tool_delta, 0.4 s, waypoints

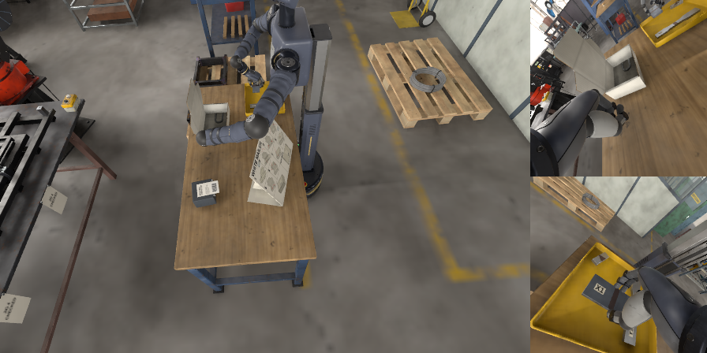R -128 1191 1452, 0 100 0, 100 0 1, 41, tips 15 20 124, 24 76 125, 6 76 125, -10 41 56, -22 41 51. L -344 1113 884, 0 100 0, 29 0 -96, 0, tips 34 -65 101, 20 -42 63, 5 -41 64, -10 -37 59, -22 -38 54. Base. Camera 1280, -5 85 52, 100 6 0

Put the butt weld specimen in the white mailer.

R494447459499500529485t505545481i498476494m500478493r500502499l500500500 L500500501500500501500t500500500i500500500m500500500r500500500l500501501
